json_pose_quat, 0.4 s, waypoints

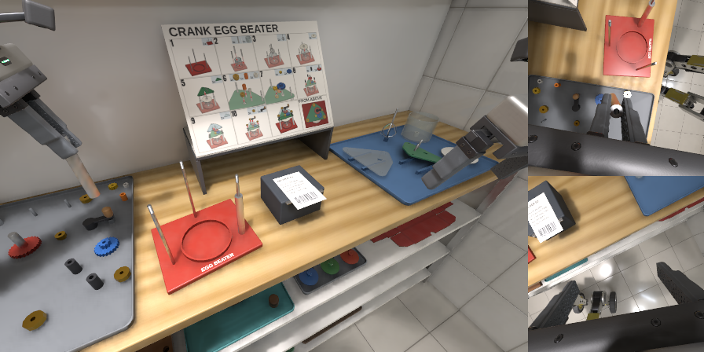R 375 -300 228, 34 6 -94, 17 -99 0, 110. L 416 275 259, 11 -28 -95, -94 -35 -1, 15. Base. Camera 127 -2 417, 80 -2 -60, -2 -100 0
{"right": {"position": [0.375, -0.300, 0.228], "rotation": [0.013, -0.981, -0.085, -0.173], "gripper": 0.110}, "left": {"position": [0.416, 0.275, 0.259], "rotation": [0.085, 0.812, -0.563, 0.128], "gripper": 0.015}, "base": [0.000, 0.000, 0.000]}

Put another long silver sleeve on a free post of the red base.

{"right": {"position": [0.375, -0.300, 0.227]}, "left": {"position": [0.381, 0.187, 0.291], "rotation": [0.104, 0.728, -0.667, 0.115], "gripper": 0.000}}
